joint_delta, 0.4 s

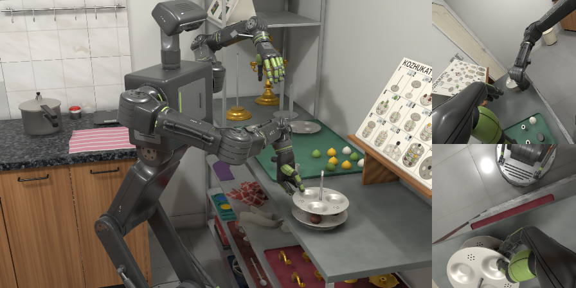R joints 76 -7 -96 85 51 -98 -71, 469 61 77, 86 -32 -41, -41 6 -91, 1, tips 16 41 122, 23 57 125, 6 57 124, -10 43 56, -22 42 51. L joints 78 130 -44 133 145 -69 -30, 214 330 355, 13 -12 -98, -73 66 -18, 96, tips 15 12 123, 21 -106 124, 4 -106 125, -13 -107 122, -28 -104 102. Torso joints 458. Base. Camera 942 -1270 800, -47 80 -37, 86 51 -1

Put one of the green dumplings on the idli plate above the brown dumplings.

R500500499501500500501515t499490502i500507501m500506501r500497508l501498506 B500500500
